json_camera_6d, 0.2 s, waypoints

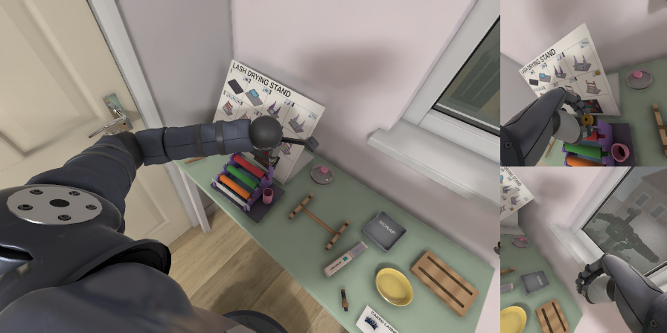R 454 158 405, 11 34 93, 29 -91 30, 0, tips 17 45 123, 24 54 125, 6 50 125, -10 42 60, -22 40 54. L 68 -28 705, -2 62 79, -23 76 -60, 20, tips 15 -29 124, 24 -64 126, 7 -65 125, -10 -41 66, -21 -39 59. Base. Head 33 51. Camera 703, 0 -62 -78
{"right": {"position": [0.454, 0.158, 0.405], "rotation": [-0.952, -0.234, 0.198, 0.286, -0.911, 0.298], "gripper": 0.000, "thumb": [0.017, 0.045, 0.123], "index": [0.024, 0.054, 0.125], "middle": [0.006, 0.050, 0.125], "ring": [-0.010, 0.042, 0.060], "little": [-0.022, 0.040, 0.054]}, "left": {"position": [0.068, -0.028, 0.705], "rotation": [0.973, 0.190, -0.129, -0.230, 0.765, -0.602], "gripper": 0.020, "thumb": [0.015, -0.029, 0.124], "index": [0.024, -0.064, 0.126], "middle": [0.007, -0.065, 0.125], "ring": [-0.010, -0.041, 0.066], "little": [-0.021, -0.039, 0.059]}, "base": [0.000, 0.000, 0.000], "head": [0.575, 0.898]}

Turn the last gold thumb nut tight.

{"right": {"position": [0.453, 0.158, 0.405], "rotation": [-0.952, -0.234, 0.198, 0.286, -0.911, 0.297], "gripper": 0.001, "thumb": [0.017, 0.046, 0.122], "index": [0.023, 0.052, 0.124], "middle": [0.006, 0.048, 0.125], "ring": [-0.010, 0.042, 0.060], "little": [-0.021, 0.040, 0.054]}, "left": {"position": [0.068, -0.028, 0.706], "rotation": [0.966, 0.213, -0.147, -0.259, 0.759, -0.598], "gripper": 0.004, "thumb": [0.015, -0.031, 0.124], "index": [0.024, -0.061, 0.125], "middle": [0.007, -0.062, 0.125], "ring": [-0.010, -0.041, 0.066], "little": [-0.021, -0.039, 0.059]}, "base": [0.000, 0.000, 0.000], "head": [0.572, 0.899]}
